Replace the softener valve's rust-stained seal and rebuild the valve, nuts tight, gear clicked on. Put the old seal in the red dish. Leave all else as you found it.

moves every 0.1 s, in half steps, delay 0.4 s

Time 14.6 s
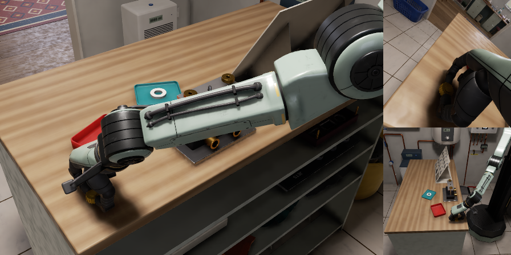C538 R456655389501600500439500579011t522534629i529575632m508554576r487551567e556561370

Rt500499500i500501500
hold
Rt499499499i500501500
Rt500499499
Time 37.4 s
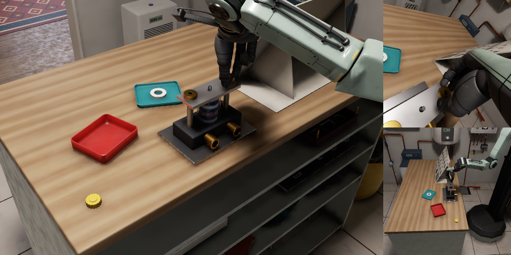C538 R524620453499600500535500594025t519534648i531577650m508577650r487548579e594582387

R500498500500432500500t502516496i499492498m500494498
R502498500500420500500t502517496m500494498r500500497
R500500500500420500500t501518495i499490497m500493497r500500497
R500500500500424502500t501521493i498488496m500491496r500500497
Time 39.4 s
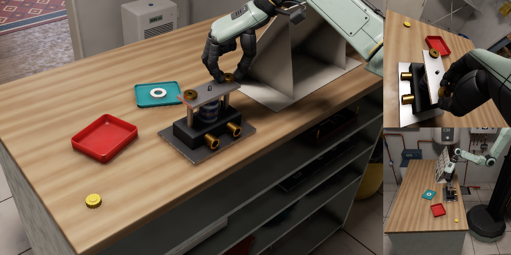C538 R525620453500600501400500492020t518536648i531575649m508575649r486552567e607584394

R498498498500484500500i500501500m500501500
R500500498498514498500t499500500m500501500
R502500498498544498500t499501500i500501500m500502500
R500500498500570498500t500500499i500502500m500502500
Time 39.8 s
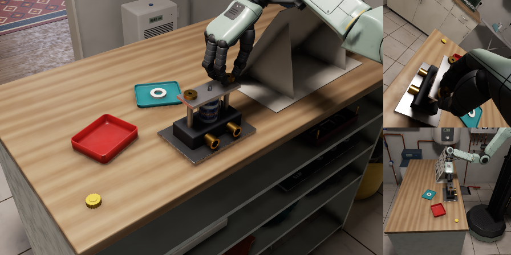C538 R524619453499600500419500441021t519535649i531576650m508575649r486552567e599578407

R500502498500582500500t501498499i500503500m500503500
R501502496502582500500
R500500498502578500500
R500500500502574500500i500501500m500502500r500498505
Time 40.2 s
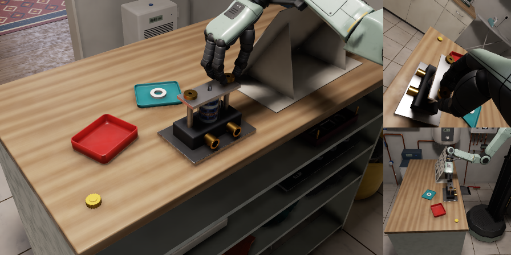C538 R524619453500600500410500457025t518533649i531577650m509577649r486552567e600579406

R502502500502570500500i500501500r501497508
R500502500502566500500i500501500r501497508
R500500500502566500500t501500501i500501500r500499506
R500500498500564500500r500500504
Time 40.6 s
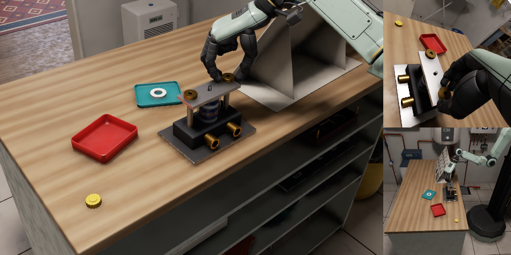C538 R524619453500600500401500515030t519531648i531579650m509579649r486552567e608585392

R500500498500564500500r500500503
R500500500502564498500
R500500500502566498500
R500500500500566498500
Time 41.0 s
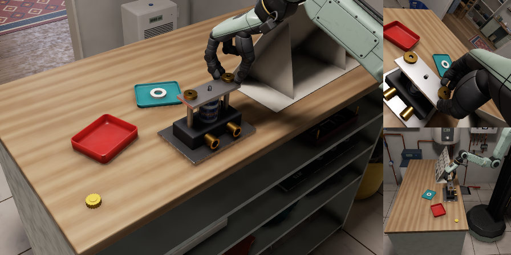C538 R524619453500600499421500562031t519531648i531581650m509581649r486549577e612587384

R500500500500568498500
R500500500500572498500
R500500500500578498500t500503500i500499500m500499500
R498500500500582498500t500506500i500496500m500496500
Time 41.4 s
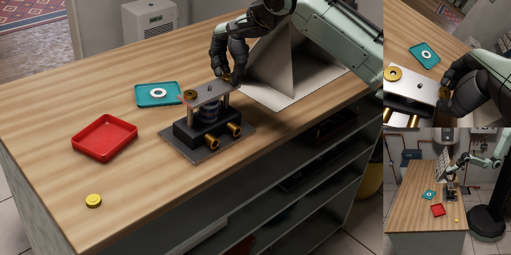C538 R524619453500600499460500592031t519531649i531581650m509581649r487548579e611587382

R498500500500582498500i500496500
R500498500500568498500t500501500i500496500m500496500
R500498500500546498500i500495500m500501500
R500498500498524498500t500499500i500498500
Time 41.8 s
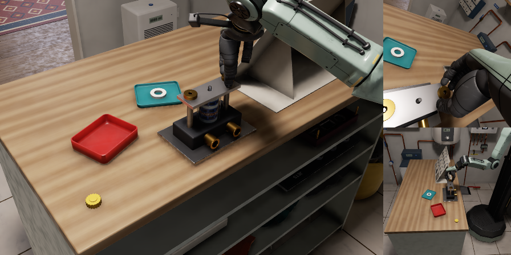C538 R525619453499600500515501599029t520532649i531580650m509580649r487548579e601585384

Rt501509498i499498499m499496499r500500499
Rt502515496i499496498m499493498r500500496
Rt501511497m500495498
R502500500t501512496i499494498m500495498r500500496
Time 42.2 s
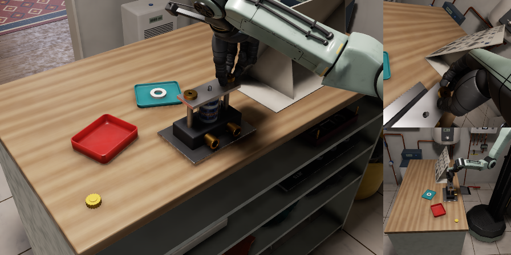C538 R524619453499600500556500583024t519534649i531575650m509578650r487548579e588580389

R502500500500490500500t501515496i498492498m500493498r500500497
R502498500500474500500i498493498r500500497
R502498500500450500500m500494498r500501497
R502500500500428500500t501516496i499492498r500501497
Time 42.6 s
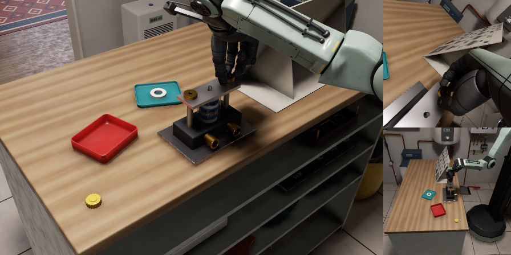C538 R524619453500600500557500582021t519537648i531576650m508577649r487549576e587579390

R502500500502420502500t501518494i499491497m500492497r500501497
R502500500502420502500t501520494i499490497r500501497
R500500502500422500500t501521493i498490497m500491496
R500500502500428500500r500501498
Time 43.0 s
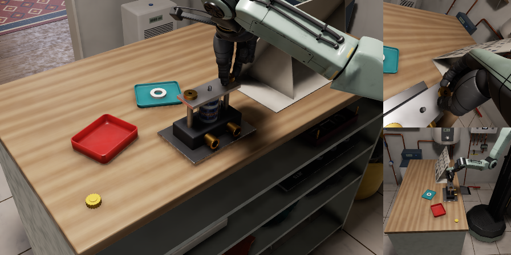C538 R524619453501600499532501595020t520537648i531575649m508576649r487549572e592581387

R500500502500432502500r500501499
R500500500500434502500
R500498500500434502500
R500500502500434502500
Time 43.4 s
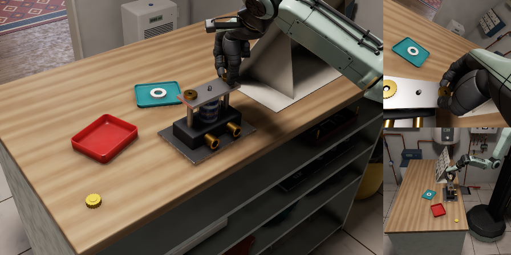C538 R524619453502600500473501596019t520537648i531575649m508576649r487550568e606586383

R500500502500436502500
R498498500500436502500
R498500500500436502500
R498500502498434502500
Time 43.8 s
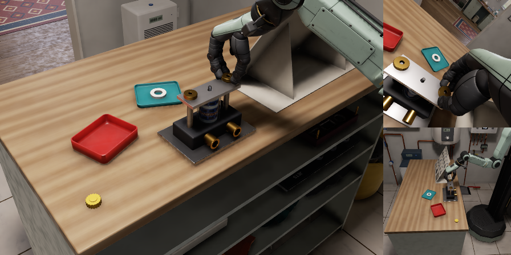C538 R525619453501600500430501571019t519537648i531575650m508576649r486551567e612587382

R498500502498432500500
R498500500500428500500
R498500500500422500500
R498500500498418500500
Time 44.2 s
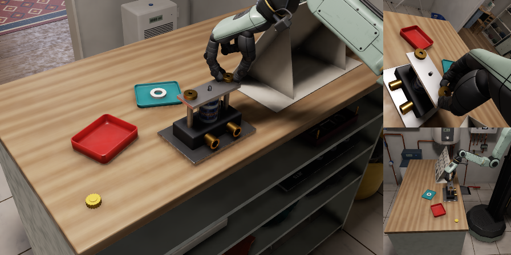C538 R525619453500600501405500530019t519537648i531575649m508576649r486551567e612586387

R498500500498418498500t501517495i499493498m500493498
R498498500498434498500t500507498i500497499m500497499
R498498498498458500500t500499500i500501500m500501500
R498498498498490500500
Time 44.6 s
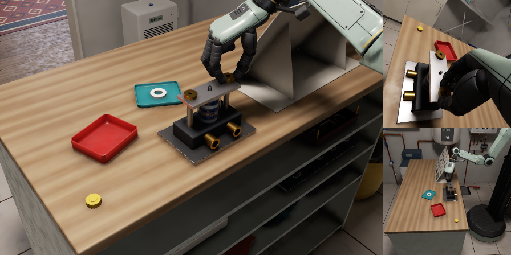C538 R525619453500600501402500481020t519537648i531575649m508576649r486551567e605583398

R498500498498520498500m500501500
R500500498500552498500t500501500i500501500m500501500
R500500498500574500500t500499500i500503500m500503500
R500500498500582500500t501498500i500504500
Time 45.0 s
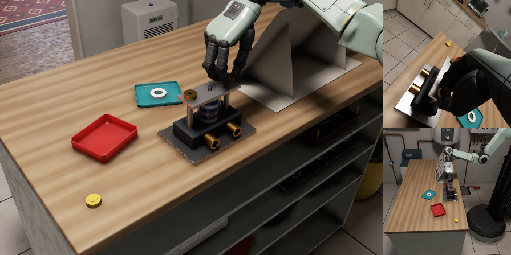C538 R524619453499600500422500437023t519535649i531576650m508577649r486551567e597577409

R500500498500580500500t501498499m500501500
R500500498502578500500i500501500
R500502500502572500500t500499500r500499503
R500502500502568500500m500501500r500498507
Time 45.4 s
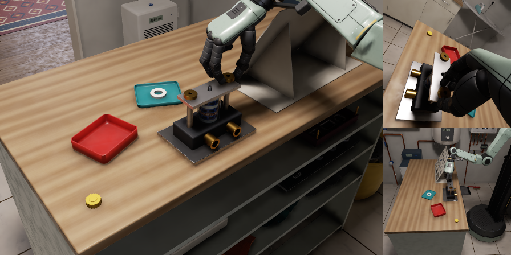C538 R524619453500600500403500475027t518533649i531578650m508579649r486551567e603581402

R500500500502566500500i500501500r500497508
R500500500502566500500r500499507
R500500500502564500500r500500505
R500500498500564500500
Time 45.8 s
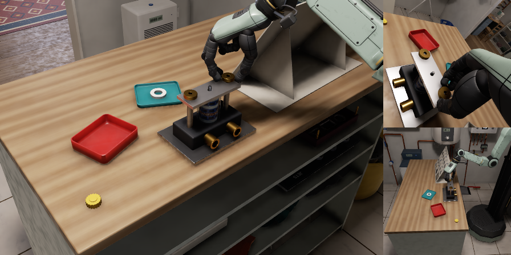C538 R524619453500600499405501531030t519531648i531580650m508580649r487550569e610586389

R500500500500566498500r500500502
R498500500500566498500
R498502500500566498500
R500502500502570498500
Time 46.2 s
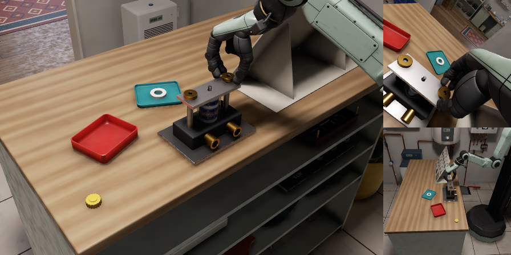C538 R524619453500600500431500572031t519531648i531581650m508581649r487549578e613587383

R500500500502574498500
R500500500500576498500t500503500i500498500m500498500
R498500500498580498500t500505500i500495500m500495500
R498498500498580498500i500495500m500496500
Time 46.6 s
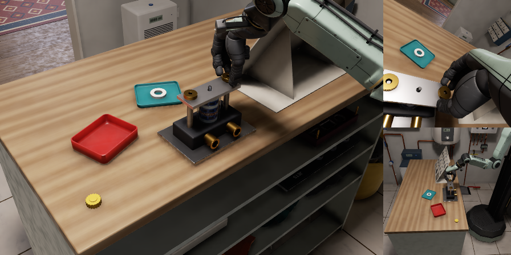C538 R524619453500600499475501597031t519531649i531581650m508581649r487549579e608587382

R500498500500564498500t500504500i500496500m500496500
R500498500500540498500t501499500i499500500m500496500
R500498500498506498500t502505499i499499500m500499500
R500500500498476498500t503514496i499494498m500496498r500500497
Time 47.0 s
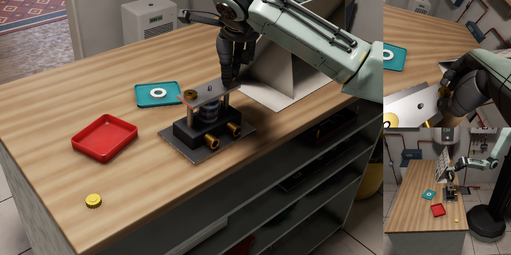C538 R524619453499600500533501594025t519534649i531578650m508577649r487549579e596583386

R500500500500448500500t503522493i499490497m499492496
R500500500500426500500t502522493i499489497m499491496r500500496
R500498500500418500500i498489497r500500497
R502498502500420502500r500500497
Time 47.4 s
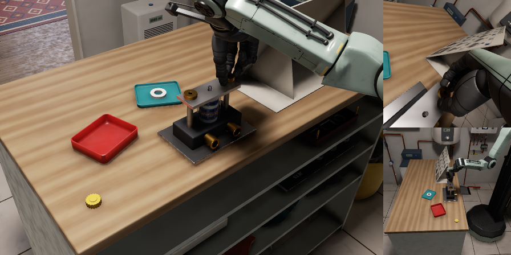C538 R524619453500600500551500586023t519535649i531577650m508576650r487549579e588580389

R500500502500424502500r500500497
R500498500500430502500r500501497
R500498500500434502500
R500500500500434502500t501521494r500501497
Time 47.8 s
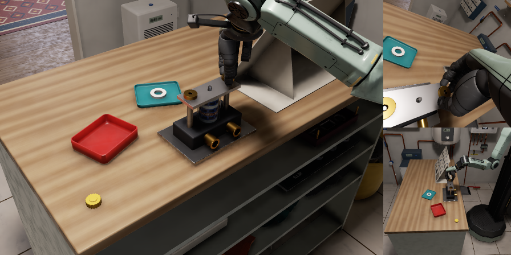C538 R524619453501600500499501600020t519537648i531576650m507575649r487549575e600584384

R500498500502434502500
R500500500502436500500r500501497
R498500500500438500500
R498500500498436500500
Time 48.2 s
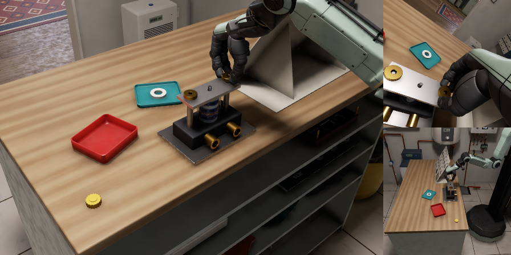C538 R525619453501600499453501588020t519537648i530576650m507575649r487550571e610587382

R498500500498434500500
R498500500500434500500
R498500500500430500500
R498500500498426500500
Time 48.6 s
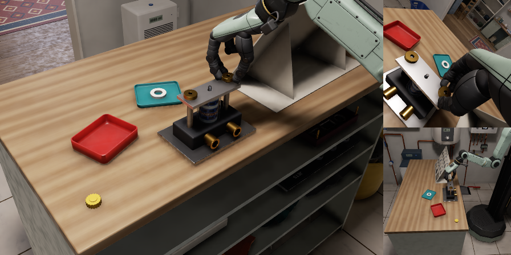C538 R525619453500600500414500551020t518537648i530576650m507575649r487551568e612587384

R498500500498424500500
R498500500498418500500
R498500500498420500500t501515496i499493498m500494498r500501500
R498500498498438498500t500504499i500498499m500498499r500501500
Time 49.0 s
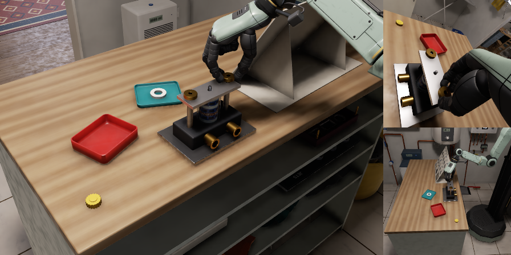C538 R525619453500600501400500500020t518536648i530576650m507575649r487551568e609585392

R498498498498464498500t500499500i500501500m500501500r500499500
R498500498498496498500r500499500
R500500498500526500500t499500500i500501500m500501500
R500500498500556500500t499500500i500501500m500502500
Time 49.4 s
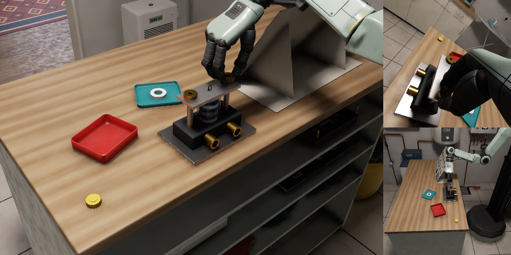C538 R525619453499600501416500445021t519536649i530576650m507575649r487551568e600579406

R501500496500578500500t500498499i500504500m500504500
R501502496500582500500t501498499i500503500
R501502496500580500500
R500502500500576500500t501499500r500499503
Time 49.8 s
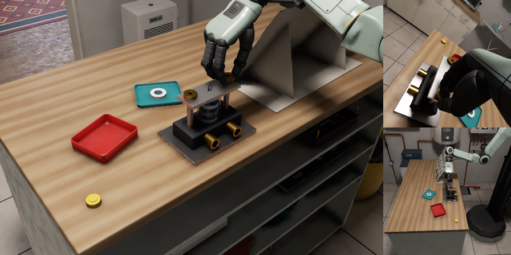C538 R524619453500600500414500449025t518533649i530577650m507576649r487551568e599578407

R502500500502572500500m500501500r500499506
R502500500502568498500i500501500m501502501r500498507
R500502498502566498500r500499507
R500502498502566500500r500499505
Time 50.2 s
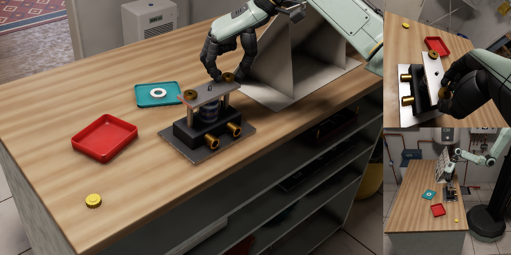C538 R524619453500600499400500507030t518531648i530580650m507579649r487551568e607584394

R500500500502566500500r500500504
R500500500500564500500
R500502500500564498500
R500500500500566498500
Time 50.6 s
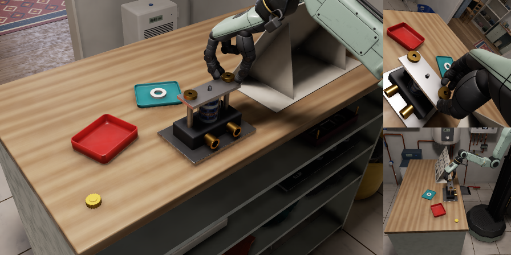C538 R524619453500600500417500555032t519531648i530581650m508581650r487548577e612587385

R500500500502568498500
R500500500502570498500
R500500500500574498500
R500500500498578498500t501502500i500497500m500496500
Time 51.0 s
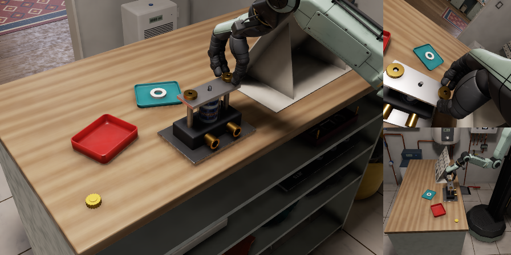C538 R524619453500600499453501588032t519531648i530581650m508581650r487548579e611587382

R498500500498582498500t501506500i500494500m500495500
R498500500500578498500t500509501i500496500m500495500
R500498500500560498500t500503501i500495500m500495500
R500498500500536498500t500497500i500495500m500499500
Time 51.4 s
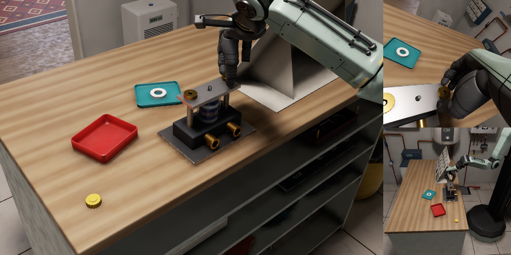C538 R525619453499600500506500600032t519531648i530581650m508581650r487548580e603585384

R502500500498516498500t501507498i500498499m499496498
Rt502517495i499496498m499492496r500500497
Rt502523494i499492497m499489496r500500496
Rt502523493i498491497m500489496
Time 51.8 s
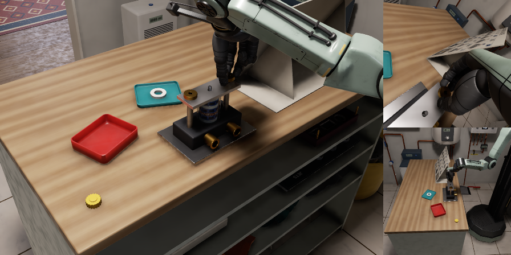C538 R524619453499600500554500584023t519534649i531576650m509577651r487548580e589580388

R502498500500496500500t502523493i498490497r500500497
R502498500500484500500t502522493m500488495r500500497
R502498500500466500500r500500497
R502498500500442500500r500501497
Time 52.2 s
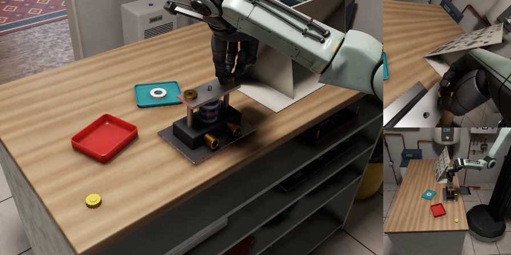C538 R524619453500600500557500582020t519537649i531575649m508576650r487548576e587579390

R502500500500424500500r500501497
R502498500502418502500
R502498500502420502500t501523493r500501497
R500500500500424502500
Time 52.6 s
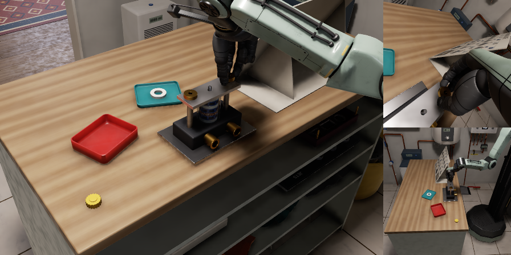C538 R524619453500600499545500589020t520536649i530575649m509576650r487548573e590581388

R500500500500430502500
R500498500502432502500t500522493r500502499
R500498500502434502500
R500500500500436502500
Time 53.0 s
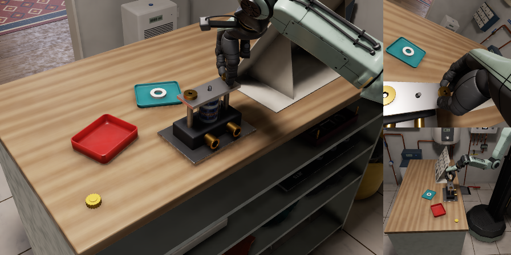C538 R524619453501600500482501598020t520537649i530575650m509576650r487550569e604586383

R500500500500436500500
R500500500500436500500
R500500500500436502500
R500500500498434502500
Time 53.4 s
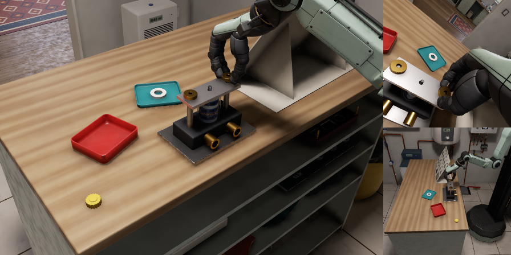C538 R524619453501600500436500577020t520537649i530575649m509576650r487552568e612587382

R500500500498434500500
R498500500500430500500
R498500500500426500500
R500500500498422500500
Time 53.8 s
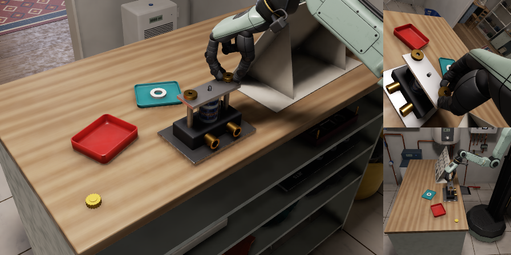C538 R525619453500600501407500537020t519537649i530575649m509576650r487552568e612587386

R498500500498416500500
R498500500498424500500t500514496i499495498m499493497
R498498500498444500500t500502500i500499500m500499500
R498498500500470500500t500499500i500501500m500501500
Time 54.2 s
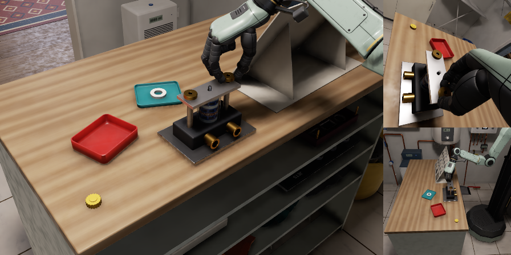C538 R525619453500600501401500483020t519536649i530574649m509576650r487552568e607584396

R498500500500502500500
R500500498500534498500i500501500m500501500
R500500500500562498500t499500500i500501500m500502500
R500500500500578500500t500497500i500504500m500504500
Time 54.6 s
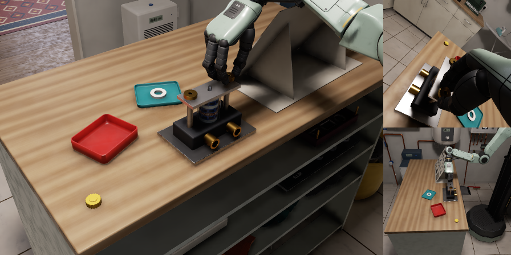C538 R525619453500600500420500440021t519535649i530575649m508576650r487552568e598577408

R500500498500582500500t501496500i500505500
R500500498502580500500t501497499
R500502500502574500500i500501500r500498504
R500502500502570500500t500501500r500499506
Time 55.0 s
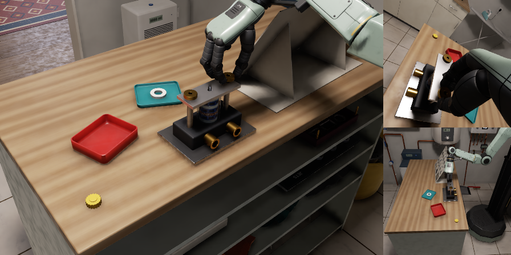C538 R524619453501600500406501466026t518533649i531577650m508578650r487552568e601580404

R500500500502568500500r500499506
R500500500502566500500r500499506
R500500500502564500500r500498505
R500500500502564500500r500498505
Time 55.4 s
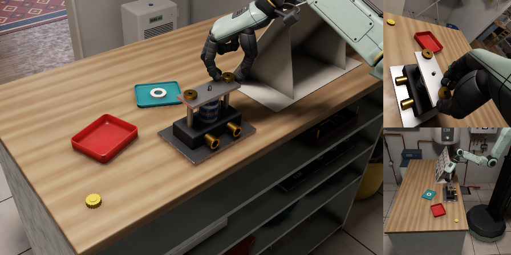C538 R524619453501600499403501523032t519530648i531581650m508581650r487551570e609585391

R500500500502564500500i500501501
R500500500502564498500
R500500500500566498500
R500500500500568498500
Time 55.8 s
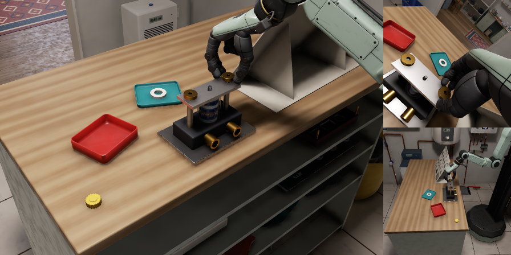C538 R524619453500600499422501563031t519531649i530580650m508581650r487549577e612587384

R500500500500570498500
R498500500500574498500t500501500i500497500m500499500
R498500500500580498500t500505500i500493500m500495500
R500500500500584498500t500506500i500493500m500494500
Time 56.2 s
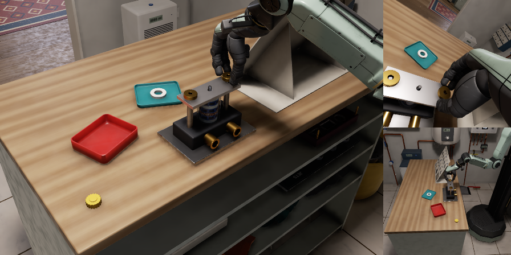C538 R524619453500600499461500592032t519531649i531582651m508581650r487548580e610587382

R500500500500574498500t500505500i500493499m500494500
R500500500498554498500t500501500i500496499m500499500
R500498500498526498500t502509498i499494498m500496498r500500499
R500498500498494498500t503518495i498490497m499492496r500500496
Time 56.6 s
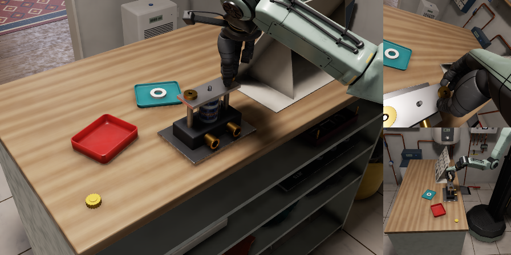C538 R524619453499600500525500597025t519534649i531577651m508578650r487548580e598584385

R500498498500464498500t504524492i498488496m499489495
R502498498500436500500t503521493m499491496r500500496
R502498500500420500500t502515495i498491497m500494497r500500497
R502498500500420500500t501517495i498489497m500493497r500500497
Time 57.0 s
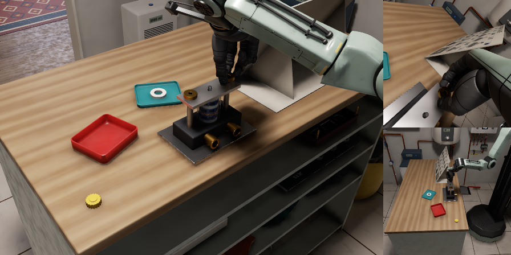C538 R524619453500600500554500584021t519535649i531575650m508576650r487548579e588579389

R500498500500422502500t501519494i498488496m500492497r500501497
R500498500500426502500t501522493i498487496m500491497r500501497
R500498500502430502500r500501497
R500498500502432502500m500491496r500501497
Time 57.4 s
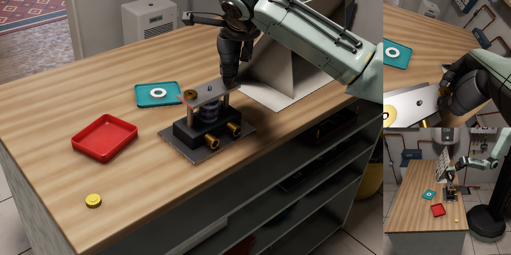C538 R524619453501600500508500600020t520537648i531575650m508575649r487548574e598584385

R500498500500434502500
R500498500500436502500
R500498500500436502500r500502499
R500498500500436500500
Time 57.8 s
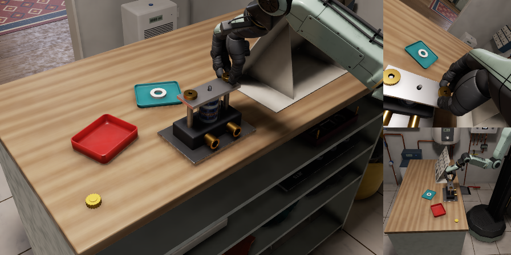C538 R524619453501600500454500589019t520537648i531574650m508575650r487550570e609587382

R500498500500436500500
R500498500498436500500
R500498500498432500500
R500498500500428500500
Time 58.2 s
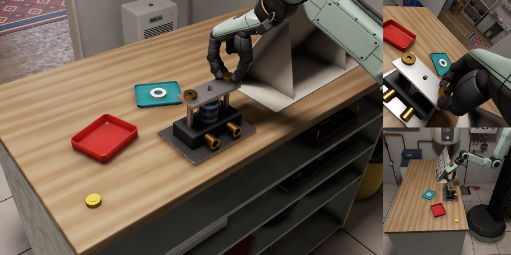C538 R524619453500600500417500556019t519537648i531574650m508575649r487551568e613587383

R498498500500426500500
R498500500498422500500
R500500500498416500500
R500498500498426500500t501511497i499494498m500496498
